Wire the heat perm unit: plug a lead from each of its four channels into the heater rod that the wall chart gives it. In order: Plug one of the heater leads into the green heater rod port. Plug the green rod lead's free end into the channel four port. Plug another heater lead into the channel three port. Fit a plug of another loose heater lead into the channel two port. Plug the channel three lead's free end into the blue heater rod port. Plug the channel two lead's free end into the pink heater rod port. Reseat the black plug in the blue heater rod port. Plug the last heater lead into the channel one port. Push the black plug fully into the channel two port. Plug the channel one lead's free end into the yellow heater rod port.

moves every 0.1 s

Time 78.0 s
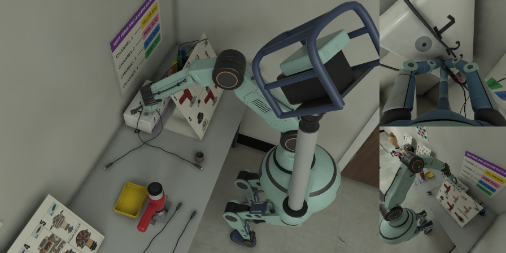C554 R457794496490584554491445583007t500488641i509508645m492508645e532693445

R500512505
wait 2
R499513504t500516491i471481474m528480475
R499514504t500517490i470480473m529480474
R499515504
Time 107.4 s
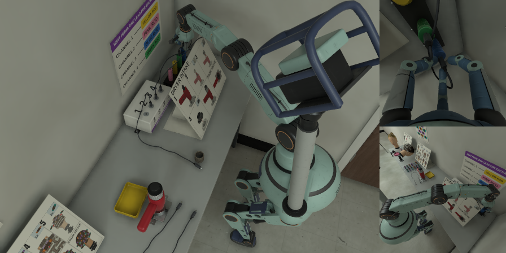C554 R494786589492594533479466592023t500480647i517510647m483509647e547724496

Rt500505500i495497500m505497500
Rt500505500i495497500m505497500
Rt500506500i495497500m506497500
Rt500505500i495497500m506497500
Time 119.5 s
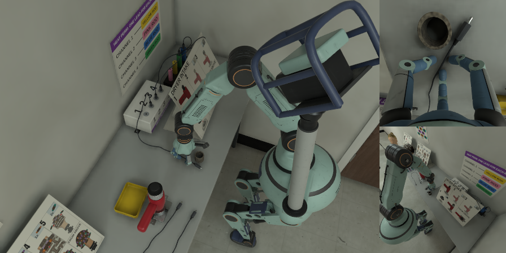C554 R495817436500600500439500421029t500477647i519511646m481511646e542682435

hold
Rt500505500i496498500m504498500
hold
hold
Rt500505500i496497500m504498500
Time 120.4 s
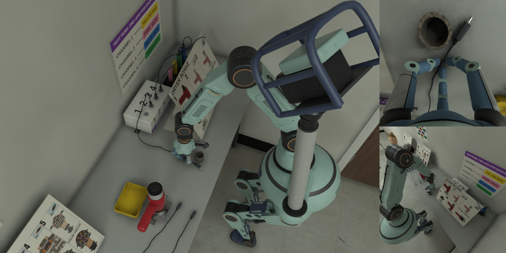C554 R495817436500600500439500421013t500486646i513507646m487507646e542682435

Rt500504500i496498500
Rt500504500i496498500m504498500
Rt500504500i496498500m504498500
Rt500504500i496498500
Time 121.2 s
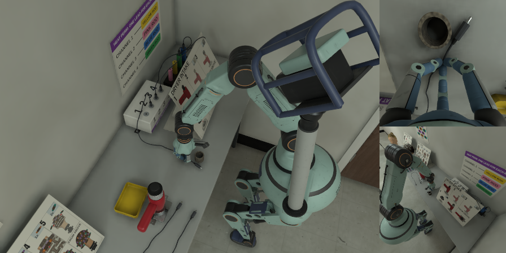C554 R495816436500600500439500421004t500491648i509505648m491505648e543682435

Rt500501498i496498498m508495498
R500506500t500508497i492496496m508496496
Rt500514494i487493492m513493492
Rt500519491i481490487m517490487
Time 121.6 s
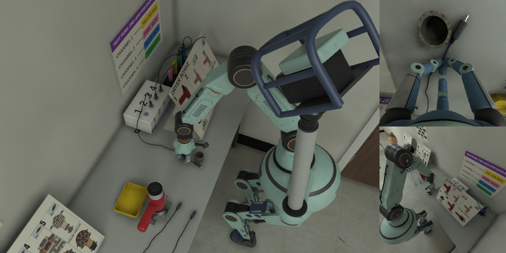C554 R495816436500600500439500421001t500490648i507504648m494504648e543682435

Rt500518490i480488486m518489486
hold
Rm516488488
hold
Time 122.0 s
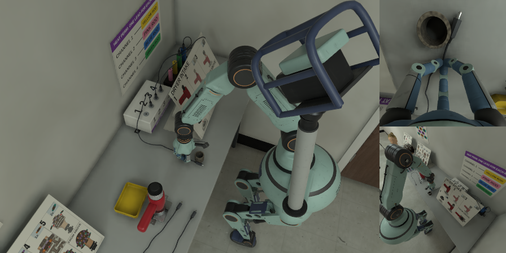C554 R495817436500600500439500421000t500492648i507505648m496505647e542682435

hold
hold
hold
hold
R498505496500502500500
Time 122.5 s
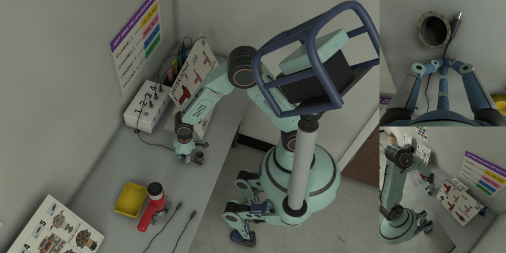C554 R495817436500600500439500421000t500492648i507505648m496505647e542682435

R494504488500506500500
R491504482500510500500t500517491
R490503481500511500500
R490503481500510500500
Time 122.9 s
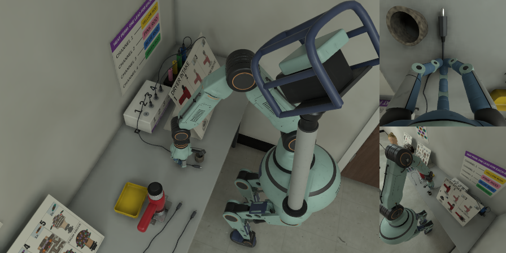C554 R492817429500600500428500430000t500492648i507504648m496505647e541683432

R490503480500510501500
R490503479500511500500
R489504479499512500500
R491504484499509500500
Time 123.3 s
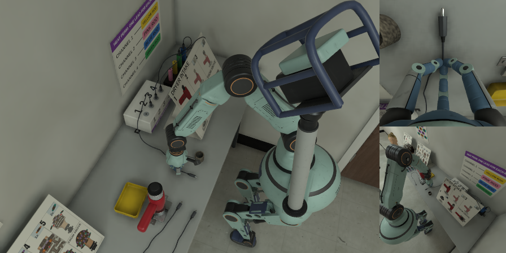C554 R487817421500600500418500442000t500492648i507504648m496505647e539685429

R496504492
hold
R500504498500501501500
hold
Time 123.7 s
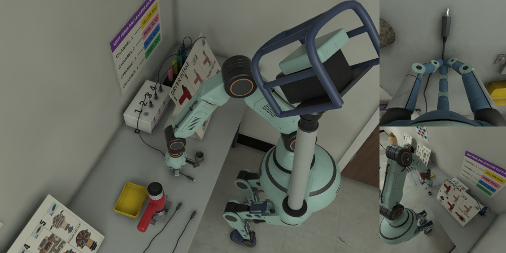C554 R487817420500600500417500444000t500492648i507504648m496505647e538685428

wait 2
Rt500514492i483490489m513490490
Rt500503496i494496494m502496495
Rt500491498i507504498m490503499
Rt500487499i511506499m485506500
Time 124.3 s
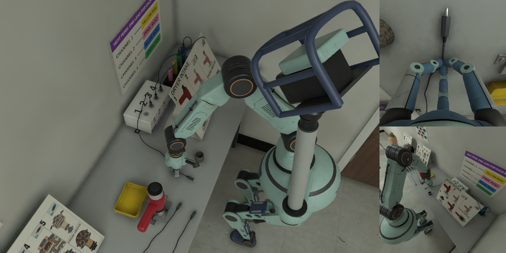C554 R487817420500600500417500444001t500490646i508505646m495505645e538685428

Rt500486500i513507500m484507501
R500501500t500487502i512507502m489505502
Rt500490502i510505502m492504502
Rt500493502
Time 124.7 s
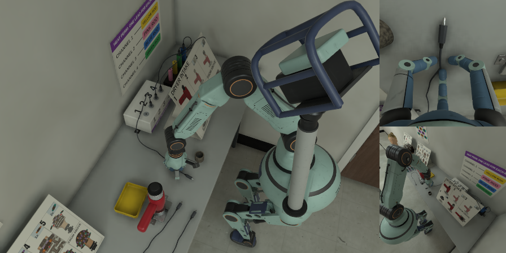C554 R487817420500600500417500444025t500479645i518510646m482510646e538685428

Rt500501500i497498499m503498499
Rt500511496i485492493m514492493
Rt500520491i475486486m524486486
Rt500522489i474485483m526486483
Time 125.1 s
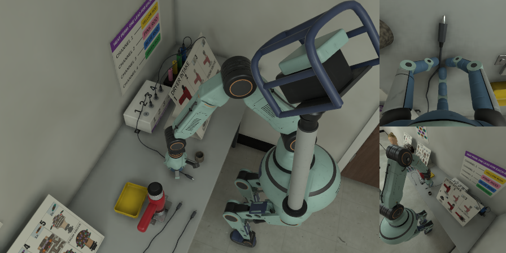C554 R487818420500600500417500444006t500486643i508505641m492505641e538685428

R500497500t500512494i486492492m514492491
R500493500t500504499i496498499m505497498
R500489500t500498503i503502504m498501503
R500486500t500494504i508505506m493504505
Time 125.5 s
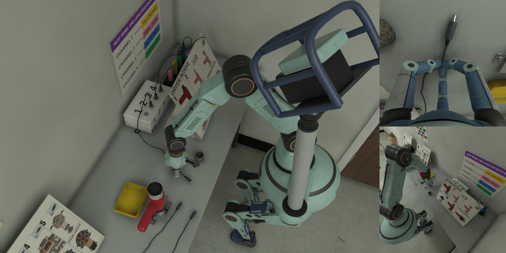C554 R487815420500600500417500444001t500487643i506503640m494504641e539684428

R501486500500505499500t500496503
R503489499501513498500i505503503
R506494498501524497500t500495501i508504502m492504502
R511496497501535495500
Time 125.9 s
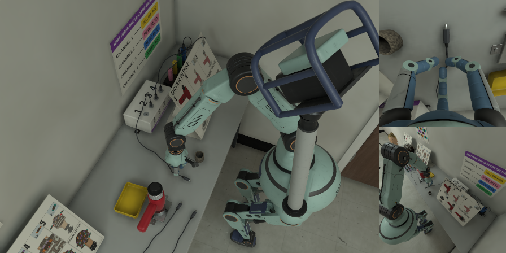C554 R488810419502600501408502461016t500483646i513508645m487508645e542682428

R514497496501541494500i505503501
R515497494501543494500
R513497494500539494500
R509497494499533495500
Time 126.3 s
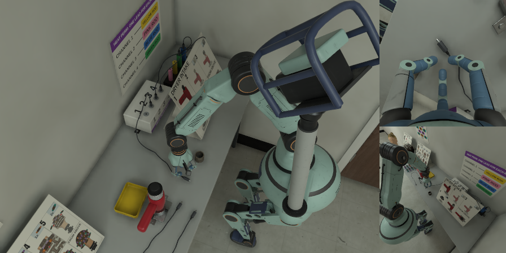C554 R494809417510600499402510515025t500479646i518510646m482510646e543681427

R506499495499526496500
R504501497499518498500
R503502499499512499500
R501502499499507499500
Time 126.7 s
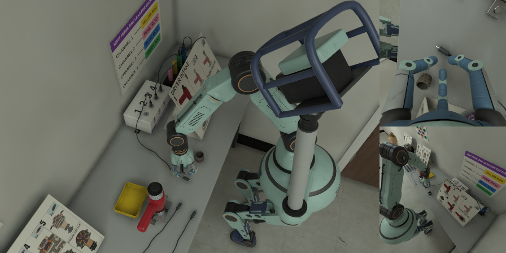C554 R497809415513599493414515549026t500479646i518510646m482510646e543681428

hold
R500501500
R501500500500500500500
hold
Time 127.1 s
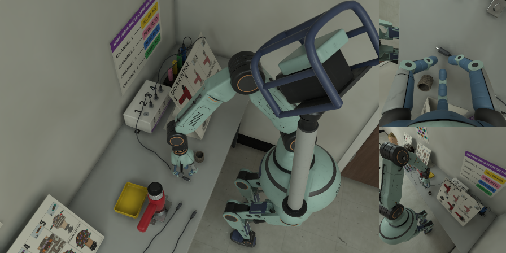C554 R497809415513599492416516551026t500479646i518510646m482510646e543681428

R500500500
R498504498500499500500
R494511493500498500500
R494514491500498500500
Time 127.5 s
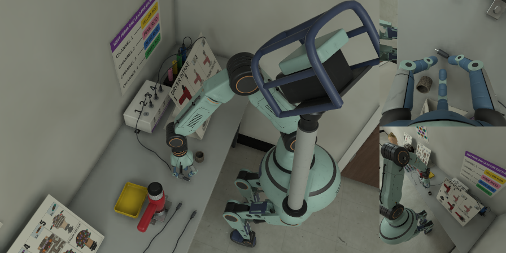C554 R496811414514599492415516550026t500479646i518510646m482510646e541682427

R498511494
R501508498
R501506500
R500505500
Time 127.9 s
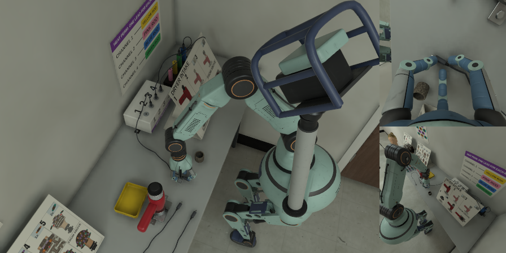C554 R495815412514599492414516549026t500479646i518510646m482510646e538685426

hold
R501503500t500499501
R501503499
R502503499
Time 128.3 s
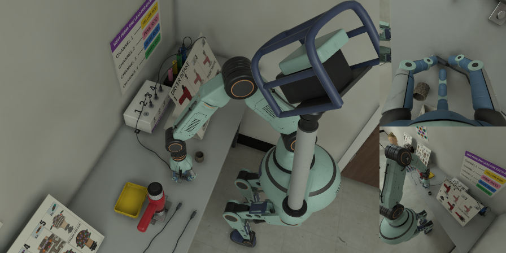C554 R495815412514599492415516549025t500480646i518510646m482510646e538685426

R503503499
R503503498t500497502
R503503498t500496502
R503502499t500496502
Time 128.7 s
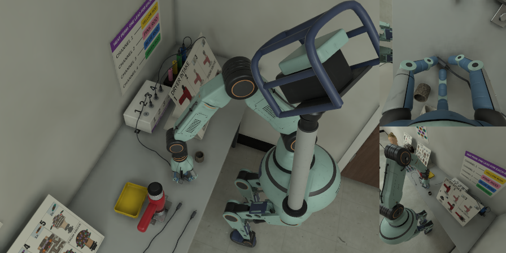C554 R497815411514599492415516549025t500480646i518510646m482510646e539685426

Rt500496502
hold
R500502500
hold
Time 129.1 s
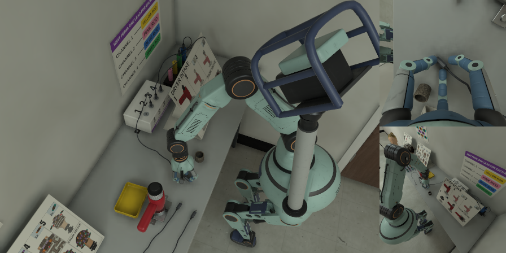C554 R497816411514599492414516549026t500478647i518510646m482510646e539684426

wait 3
Rt500501500i496498500m504498500
hold
Ri496498500
Ri496498500m504498500
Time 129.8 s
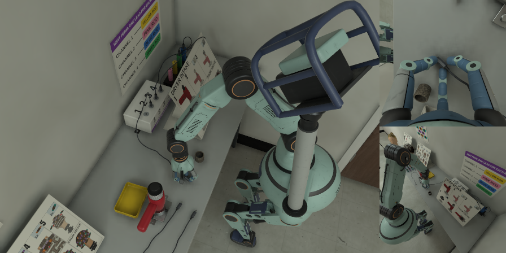C554 R497816411514599492415516549021t500479647i515509647m485509646e539684426

Ri496498500m504498500
Ri496497500m504498500
Ri495497500m504498500
Rt500503499i497498498m502499498
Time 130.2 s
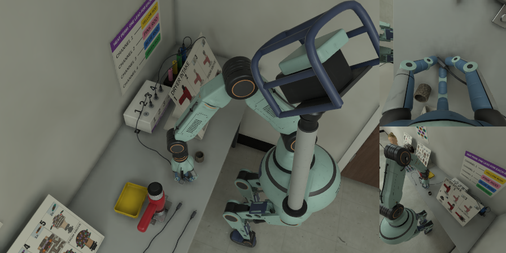C554 R497816411514599492414516549016t500479647i512507648m488507647e539684426

Rt500506497i493496495m506496496
hold
R500500500
R500498499m507496497
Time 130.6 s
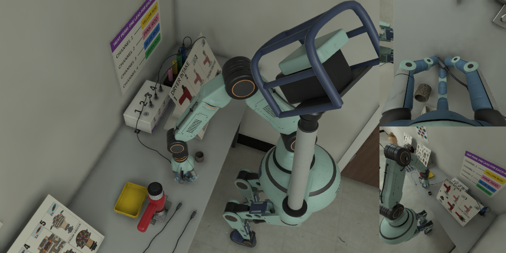C554 R497815411514599492414516549014t500481645i511506646m488506646e539684426

R501495499t500506498i492496496m508496496
R502491499t500506499m509496496
R502488499t500504499i492497496m508497496
R502485499t500505498i495497497
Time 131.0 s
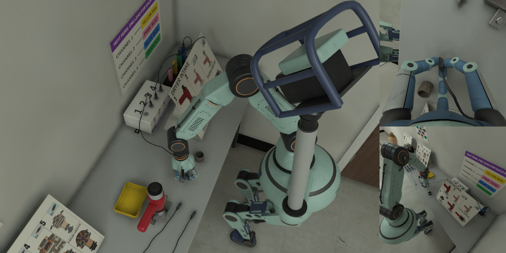C554 R498811411514599492414516549009t500483645i509505645m491505645e541682426

R502485499m505497497
R501487500
R501490500
R500494500
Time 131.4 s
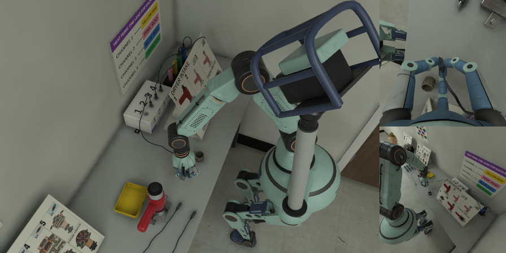C554 R498806411513599492414516549009t500483645i509505645m491505645e545679427

R500497500
hold
hold
hold
R496488502501501501500t500510495i488492493m512493493
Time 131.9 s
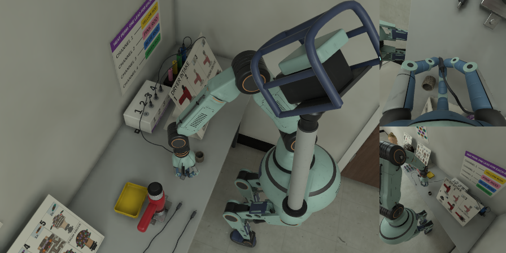C554 R498805411514599492414516549009t500483645i509505645m491505645e546679427

R490475507501502502500t500515492i483489488m517489488
R479466515502503503500t500515492i482489488m518489487
R467462523504504505500t500516492i482489487m518489487
R460461527505504506500t500517491i481488487m519489487
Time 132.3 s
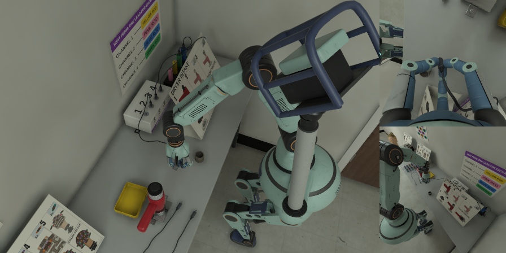C554 R492794415510599494416511553006t500484645i508504644m492504644e551675429

R459462528505503507500t500518490i481488486m519488486
R460462529506502507500t500519490i480487485m520488485
R461461529506503508500t500520489i479487484m521487484
R463462532506504508500
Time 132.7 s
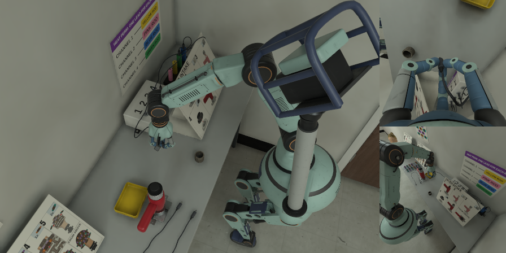C554 R472775430498600503418497557006t500484645i507504644m493504644e551675431

R466464536507504508500
R470468542507505508500
R475473548507507508500
R481479554506508507500
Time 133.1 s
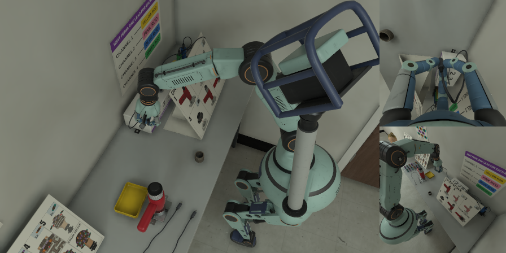C554 R459760449487598513424482563006t500484645i507504644m493504644e550677434

R487485558506509505500
R492489561505510504500
R496491562505510504500
R499492563505510504500
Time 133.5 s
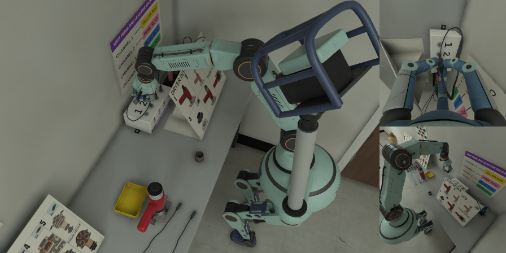C554 R455755475484596522435473571006t500484645i507504644m493504644e548679441

R502492562505511504500
R505491561506511503500t500521488i480486484m520486484
R507489560506511503500
R511488559505511502500
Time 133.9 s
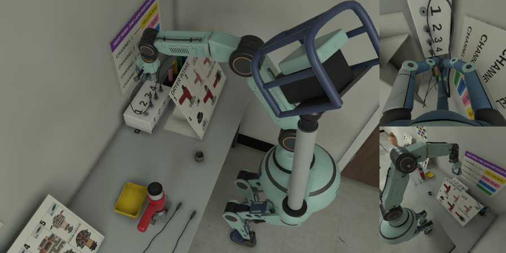C554 R457750502484593532449465579006t500484645i507504644m493504644e546682448

R514489559505512502500
R518495559503512501500t500520489i477487482m523487482
R521504558500513499500
R522518553497513498500
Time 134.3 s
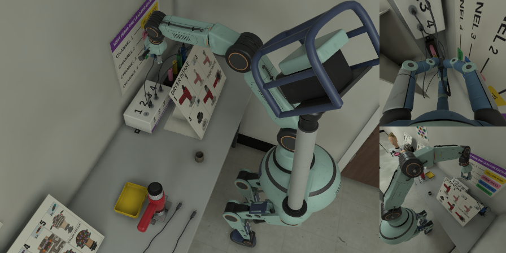C554 R465748527489592537465462585005t500484645i507504644m493504644e545687458

R522530550494513497500
R521540544493513497500
R518546536493512497500
R514544525494509498500
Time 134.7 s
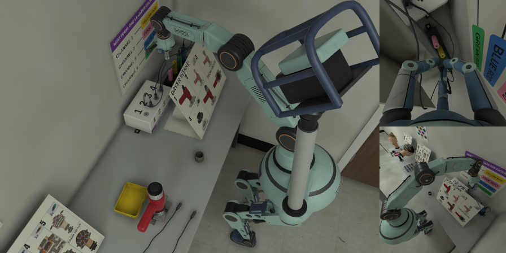C554 R475765546500596528480473594005t500484645i507504644m493504644e540700472

R509539516496506499500
R505530509498504500500
R502523505500502500500
R502516502
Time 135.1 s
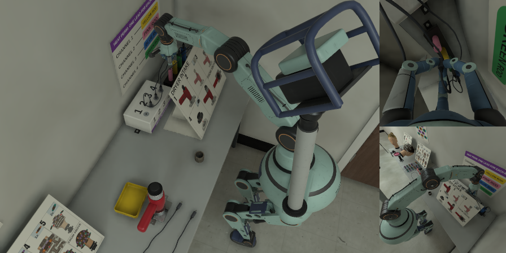C554 R477779551502597524487477596005t500484645i507504644m493504644e539707477

R501511500500501500500
R500506500
hold
R500501500
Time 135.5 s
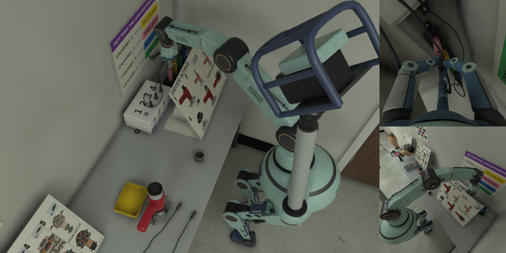C554 R478782551503597524488477596005t500484645i507504644m493504644e538708478

hold
hold
hold
R500502501497500499500
R499504501493500499500
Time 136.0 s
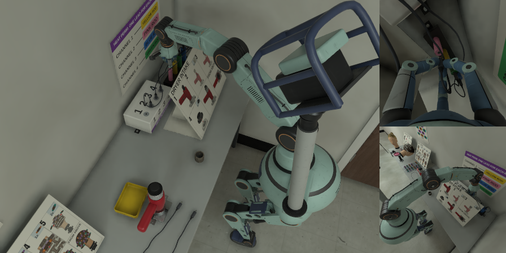C554 R478782551503597522488478597005t500484645i507504644m493504644e538709479

R499505502492500500500
R500505502493500500500
R500505500496500500500
R500506500
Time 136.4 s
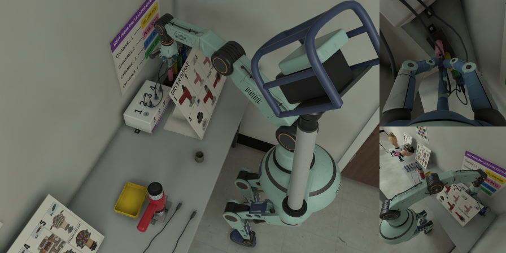C554 R477784552503599513487488598005t500484645i507504644m493504644e537716483

R500505500
R500505500
R500504500
R500503500
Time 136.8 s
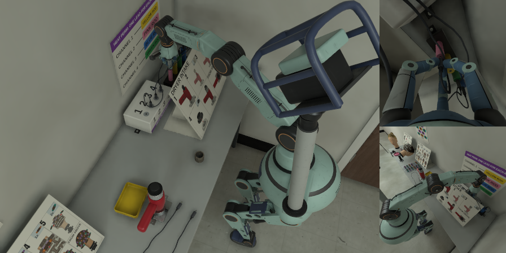C554 R477787552503599513487488598005t500484645i507505644m493504644e537717483

R500503500
R500503500
hold
hold
R500505500t500521487i476485480m524486480
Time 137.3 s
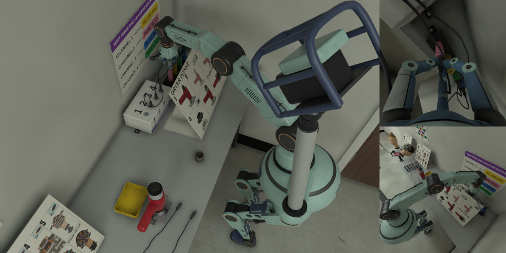C554 R477787552503599513487488598005t500484645i507505644m493504644e537717483

R500507500
R500509500t500522488
R500511500
R500512501
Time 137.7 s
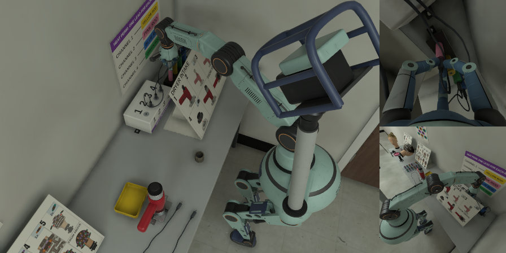C554 R477789551503599513487488598005t500484645i506505644m493505643e537717483

R500511501
R501513501
R500514501499500499500
hold
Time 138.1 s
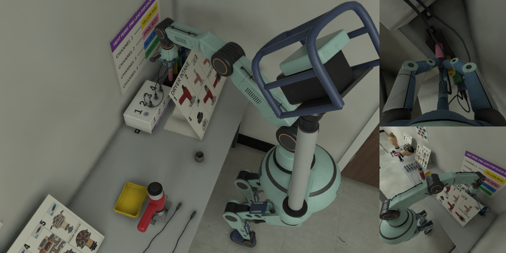C554 R477789552502599513487487598005t500485645i506505643m494505643e536718483

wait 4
R500515501
hold
R500510500
R500505500
R500501500
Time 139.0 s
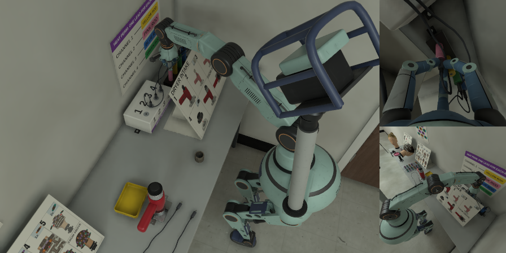C554 R477789552503599512487488599005t500485645i506505643m494506643e536718483

R500498500
R500498500
R500498500
hold
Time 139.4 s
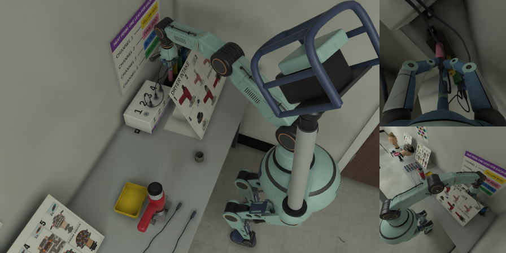C554 R477789552503599512487489599005t500484645i506505644m494505644e536718483

hold
Rt500519489i479487483m520487483
Rt500507495i493495494m506495494
R500499500t500493500i511505501m489505501
Rt500488502i518509503m483509503
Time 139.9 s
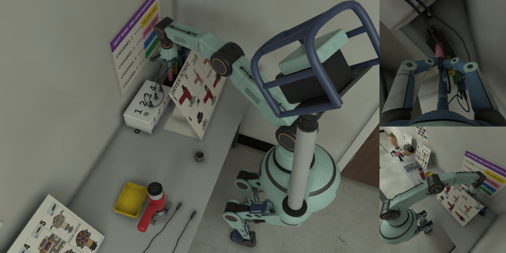C554 R477789552503599512487488599012t500481645i510506643m490506643e536718483

Rt500487502i520510503m481510503
Rt500492502i512507503m487507503
Rt500498500i504503501m495503501
hold
Rm501499500
R500500499i500499500
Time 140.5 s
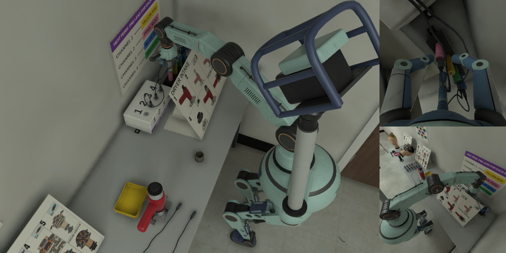C554 R477789552503599512487488599041t500472646i524515647m475515647e536718483

R500499499
R500497498
R500493498
R500488497
